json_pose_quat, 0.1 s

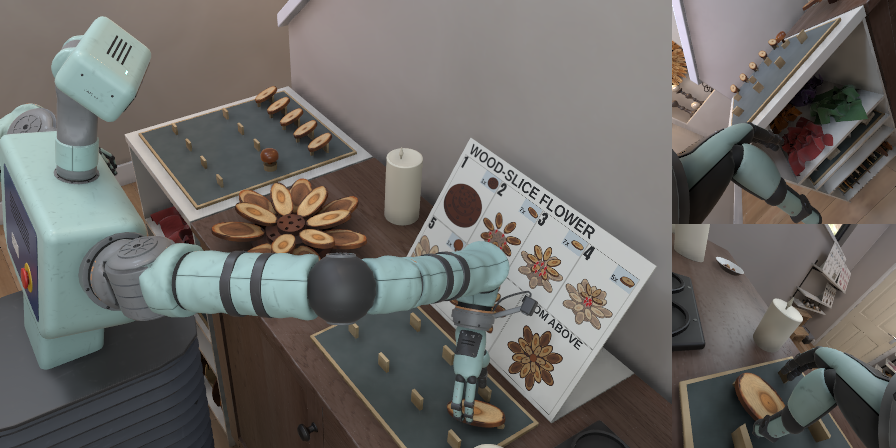R 493 -528 874, 6 -18 -98, -85 -53 5, 64, tips 13 1 105, 17 78 106, 4 78 105. L 178 491 809, 0 0 -100, -100 0 0, 81, tips 13 10 103, 18 -89 104, 3 -90 105. Base. Camera -66 -1066 1816, 40 68 -62, 86 -51 -1
{"right": {"position": [0.493, -0.528, 0.874], "rotation": [0.065, 0.871, -0.481, 0.070], "gripper": 0.064, "thumb": [0.013, 0.001, 0.105], "index": [0.017, 0.078, 0.106], "middle": [0.004, 0.078, 0.105]}, "left": {"position": [0.178, 0.491, 0.809], "rotation": [0.000, -0.707, 0.708, -0.003], "gripper": 0.081, "thumb": [0.013, 0.010, 0.103], "index": [0.018, -0.089, 0.104], "middle": [0.003, -0.090, 0.105]}, "base": [0.000, 0.000, 0.000]}

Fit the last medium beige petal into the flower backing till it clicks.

{"right": {"position": [0.494, -0.531, 0.856], "rotation": [0.065, 0.873, -0.478, 0.070], "gripper": 0.056, "thumb": [0.013, 0.006, 0.105], "index": [0.017, 0.074, 0.106], "middle": [0.004, 0.072, 0.105]}, "left": {"position": [0.179, 0.491, 0.809], "rotation": [-0.001, -0.707, 0.708, -0.003]}}
